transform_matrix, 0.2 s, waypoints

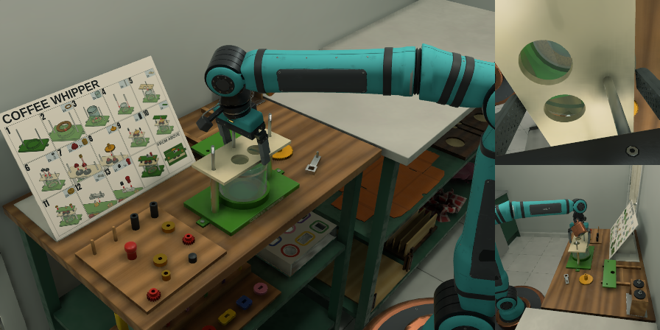R 525 324 136, 5 -23 -97, 98 21 0, 110. Base. Camera -349 951 847, 66 -48 -58, -58 -81 0
matrix: -0.200 0.979 0.046 0.525 0.951 0.205 -0.233 0.324 -0.238 -0.002 -0.971 0.136; gripper: 0.110
base: 0.000 0.000 0.000

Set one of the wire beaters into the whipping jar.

matrix: -0.200 0.979 0.046 0.525 0.951 0.205 -0.233 0.324 -0.238 -0.003 -0.971 0.150
